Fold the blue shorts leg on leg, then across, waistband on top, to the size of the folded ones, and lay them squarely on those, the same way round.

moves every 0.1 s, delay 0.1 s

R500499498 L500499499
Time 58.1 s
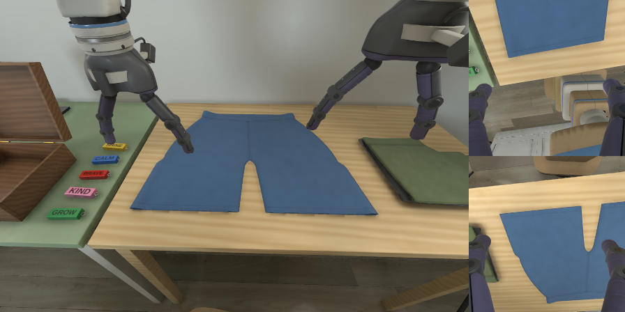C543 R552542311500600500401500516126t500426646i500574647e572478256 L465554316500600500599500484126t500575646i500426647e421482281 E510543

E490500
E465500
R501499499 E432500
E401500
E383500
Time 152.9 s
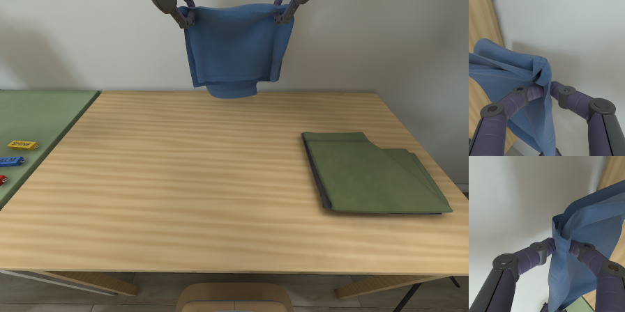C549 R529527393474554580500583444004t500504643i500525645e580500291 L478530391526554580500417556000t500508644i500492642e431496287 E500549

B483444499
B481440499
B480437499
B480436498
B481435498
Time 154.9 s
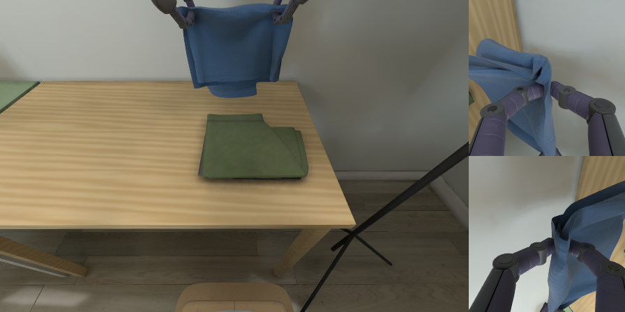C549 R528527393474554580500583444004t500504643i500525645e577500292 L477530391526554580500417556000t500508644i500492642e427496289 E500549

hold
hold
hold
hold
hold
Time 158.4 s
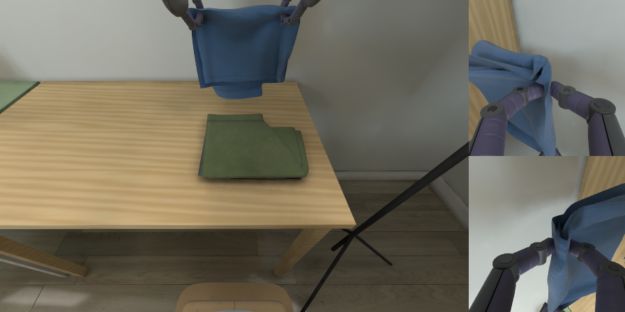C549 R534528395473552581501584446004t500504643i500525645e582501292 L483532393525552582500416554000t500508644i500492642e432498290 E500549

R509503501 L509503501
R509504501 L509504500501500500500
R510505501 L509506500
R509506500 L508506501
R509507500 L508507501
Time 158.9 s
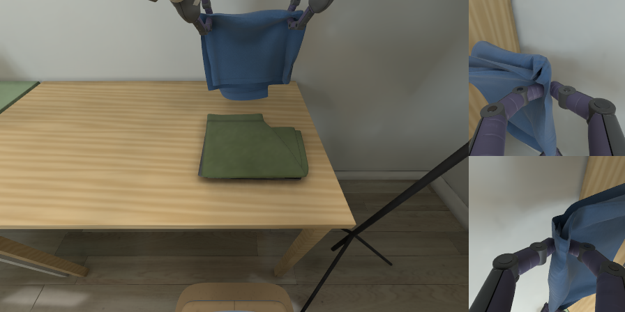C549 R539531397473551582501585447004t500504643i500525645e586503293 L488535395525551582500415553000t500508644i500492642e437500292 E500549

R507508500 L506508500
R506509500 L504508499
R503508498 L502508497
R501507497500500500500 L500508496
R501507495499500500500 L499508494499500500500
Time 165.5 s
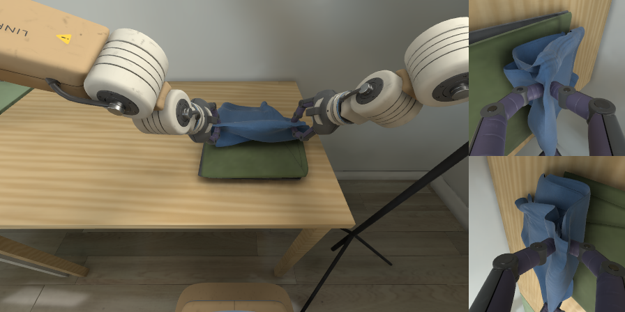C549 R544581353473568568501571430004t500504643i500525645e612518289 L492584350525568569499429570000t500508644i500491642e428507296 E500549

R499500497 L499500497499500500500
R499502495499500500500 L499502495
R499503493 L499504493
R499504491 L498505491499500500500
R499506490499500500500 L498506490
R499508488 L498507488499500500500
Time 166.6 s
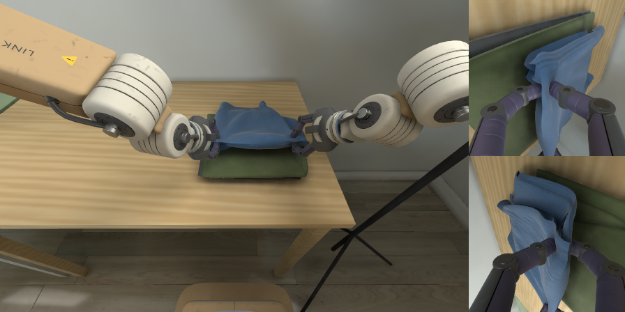C549 R543588345473571565501568427004t500504643i500525645e612519289 L492591342526570566499432573000t500508644i500491642e430509297 E500549

R500507486498500500500 L499507485498500500500
R499507486498500500500 L499506485498500501500
R499505486498500500500 L499505486498500500500
R500504487 L500504486498500500500
R500502489499500499500 L499503488
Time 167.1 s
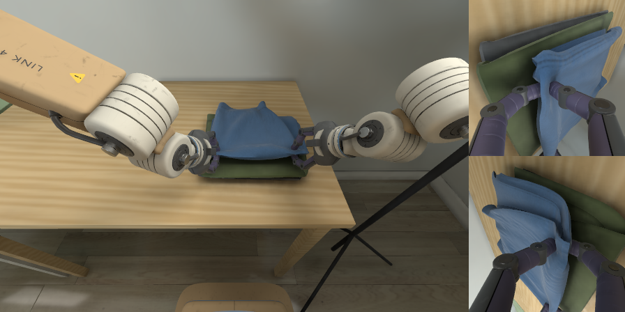C549 R543593338473573563501566424004t500504643i500525645e612520290 L492595335525573564499434575001t500508644i500491642e432510297 E500549

R500501490499500499500 L500502490499500500500
R499500492499500500500 L500501493499500500500i500535476
R499500495 L500500495
L499499497
hold
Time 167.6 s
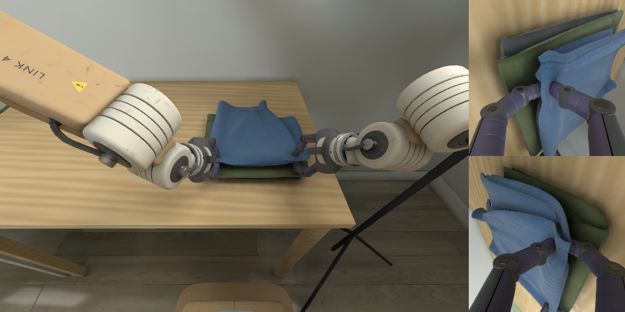C549 R543594334473574562501564424004t500504643i500525645e612520290 L492597331525574563499435576001t500509644i500491642e434510297 E500549

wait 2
R499498498 L499499498
L499499497
R499498497 L499499495
R498498495 L498499493e502497499
R498498494499500500500 L498499492
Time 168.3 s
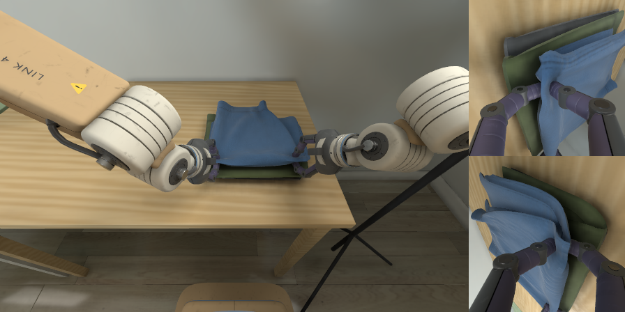C549 R543594334473574562501564423004t500504643i500525645e612520290 L492597330525574563499436576001t500509644i500491642e435510297 E500549

R497499494 L498499491
R497499495 L497499491
R497499495 L497499491
R497498494 L497499490
R497499494 L498499490
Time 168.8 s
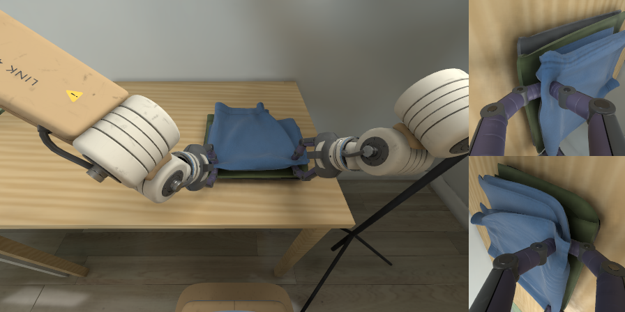C549 R542594331473574561501564423004t500504643i500525645e610519291 L491597326525574563499435576001t500509644i500491643e436508297 E500549

R497499495499500500500 L498499491
R498499495 L498499493
R498498496 L498499495
L498499496
L499499497
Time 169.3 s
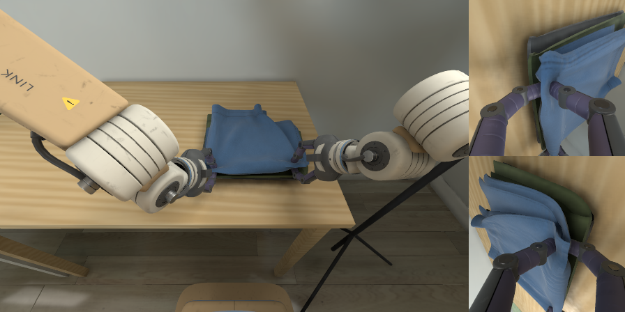C549 R542595329473575561501563422004t500505643i500525645e609518291 L490597323525574563499435576001t500509644i500491643e439508296 E500549

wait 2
L499499498
Rt500524481 Lt500473483i500535477
R499498498498500500500t500511490i500467485 L499498498498500500500t500483490i500523487
R499498497496500500500t500484501i500489497 L499497498495500500500t500506499i500498500
R498498496496500499500t500471503i500506501 L499496498494500500500t500523502i500478504
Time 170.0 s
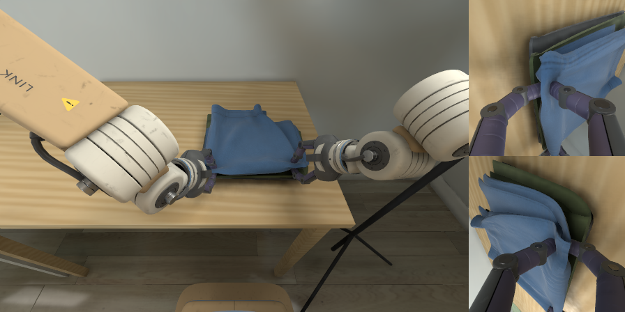C549 R542595329473576560501562422004t500504643i500525645e609518291 L490597323525574562499436577001t500509644i500491643e438507296 E500549

R498498496496500499500t500465503i500512502 L499496498494500500500t500526502i500473504
R499498496495500500500t500470502i500516503 L500496499495500499500t500522502i500475504
R500498497495500500500t500486500i500508501 L500497499495500499500t500508500i500489501
R499498497495500500500t500497500i500502500 L500497499494500500500t500501500
R499498496494500500500t500502500 L499497499494500500500t500498500i500501500
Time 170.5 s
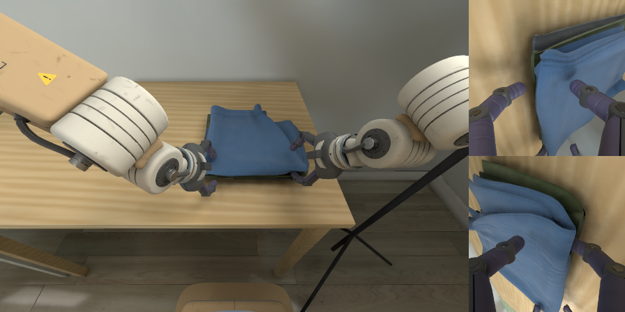C549 R542594328473581553501555417053t500464646i500534647e609517291 L490596322525580554499445583053t500536646i500466647e432507296 E500549

R499499494493500500500t500502500 L499497498494500500500
R500499494493500500500 L499497498493500500500
R500499495494500500500 L500497498493500500500
R499499495494500500500 L500497498494500500500
R499498496493500500500 L499497499494500500500
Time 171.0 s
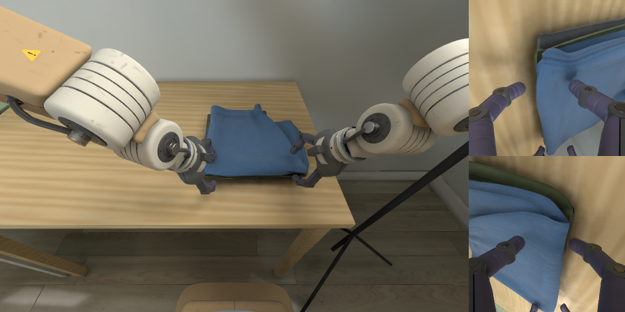C549 R542595325473586543501545411051t500466646i500534647e610516290 L490596322525586544499455589050t500534646i500467647e427507296 E500549

R499498497494500500500e499496499 L499496499494500500500
R500497497495500500500 L499495498495500499500
R500494497496500500500 L499493498496500499500
R501491498496500500500 L499490498496500500500
R502488498496500500500 L498487498496500500500
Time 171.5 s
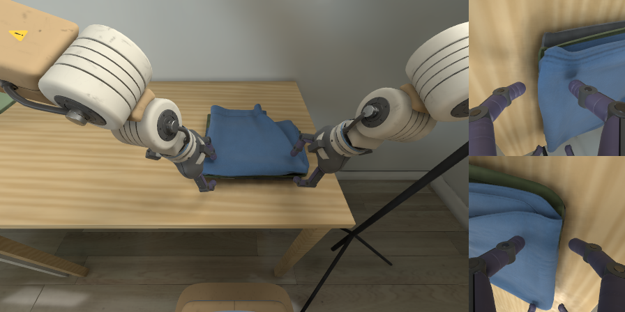C549 R542594324473590535501536407051t500466646i500534647e610514289 L490594321526590536499463593050t500534646i500467647e424507295 E500549

R502486498497500499500 L497486499497500500500
R502485499497500499500 L496486499497500500500
R502484499496500500500 L496486499496500500500e495492494
R503485499496500500500 L496486499496500500500
R504486500 L496486500
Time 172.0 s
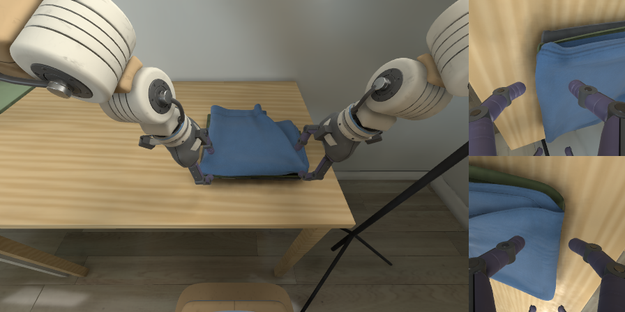C549 R543587323474592528501529404051t500466646i500534647e611510287 L489587321526592529499471596050t500534646i500467647e421503292 E500549

R504487500498500500500 L494486500498500500500
R505487501498500500500 L492487500498500500500
R507487502498500500500 L490488501498500500500
R508487503498500500500 L488488502498500500500
R509487504498500500500 L487487502498500500500
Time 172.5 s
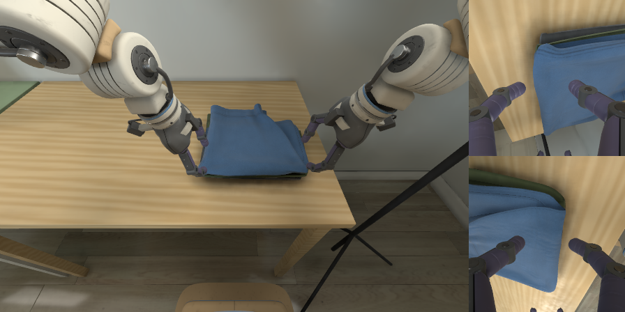C549 R546580324474593524501525403051t500466646i500534647e613507284 L486581321526593525499475597050t500534646i500467647e417500289 E500549

R510487505498500500500 L485487502498500500500
R511487505498500499500 L484487503498500500500
R511487506498500499500 L482487504498500500500
R513487507498500500500 L480487504498500500500
R514487507498500500500 L479487504498500500500
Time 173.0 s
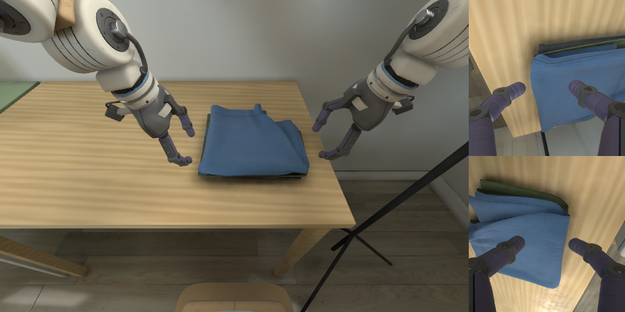C549 R552574327474594520501521402051t500466646i500534647e614505282 L478574323526594521499478598050t500534646i500467647e410498286 E500549

R514487507 L480487505498500500500
R515487509498500500500e497492497 L478487506498500500500
R515488509498500500500e496490497 L478488505498500501500
R509492505 L486492502
hold
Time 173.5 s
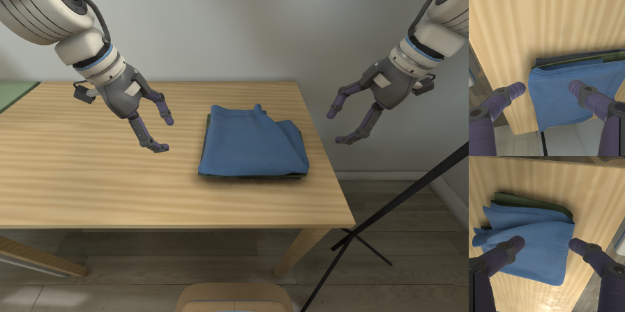C549 R560568332473595516501517402051t500466646i500534647e614502279 L467568326526595518499482598050t500534646i500467647e403497282 E500549

R500498499 L499499499
R500498499
Rt500494500i500506500 Lt500506500i500494500
R500498497t500482500i500518500 L499497497t500518500i500482500
R500496494t500471500i500529500 L498496495t500529500i500471500
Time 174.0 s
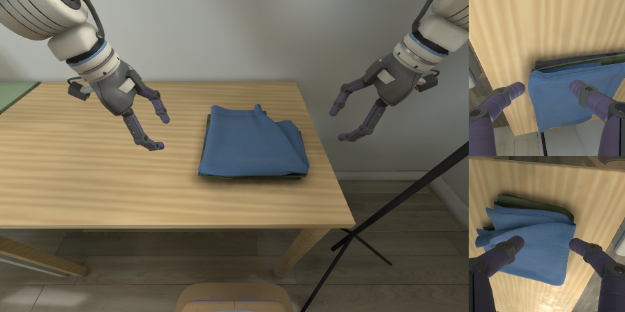C549 R560568333474595517501518402052t500465646i500534647e614502279 L465568326525595517499482598051t500535646i500466647e403497281 E500549

R500493490t500464499i500533500 L496494492t500536500i500466500
R499491487t500476499i500526499 L495492489t500524500i500473499
R499490485t500487499e501493492 L494490488t500513499
R500490485e501490489 L494490488t500504499i500495499
R500490485e502491490 L493490487
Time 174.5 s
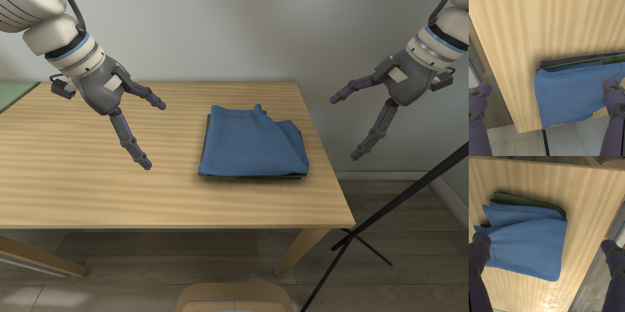C549 R561564327474595517501518402126t500426646i500574646e616500276 L463564322526595518499482598126t500574646i500426647e400496278 E500549

R499490485 L493489487t500500499
R500491485 L494490488t500499500
R500491486 L494491488
R500492489 L496493491
R500495493 L497495494
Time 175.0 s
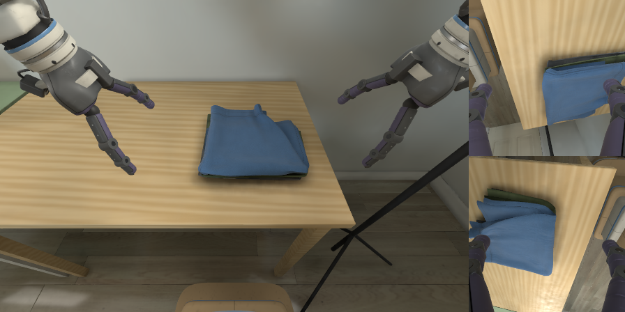C549 R561560320474595517501518402126t500425646i500574646e619497271 L460560316526595518499482598126t500575646i500426647e396494274 E500549

R500497496
hold
L500499499
hold
hold
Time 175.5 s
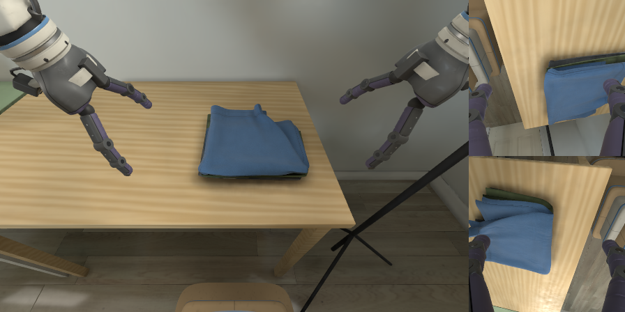C549 R561559319474595517501518402126t500425646i500574646e619497270 L459559315525595517499482598126t500575646i500426647e395494273 E500549

hold
hold
hold
hold
hold
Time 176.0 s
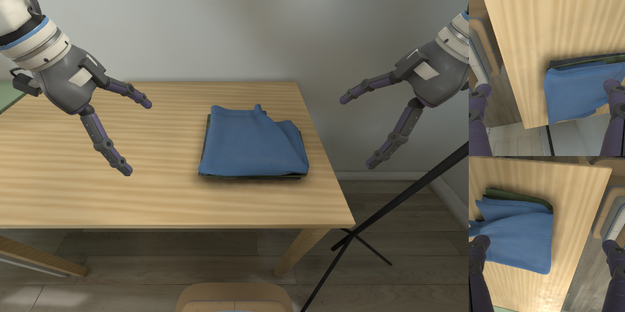C549 R561559319474595517501518402126t500425646i500574646e619497270 L459559315525595517499482598126t500575646i500426647e395494273 E500549

done
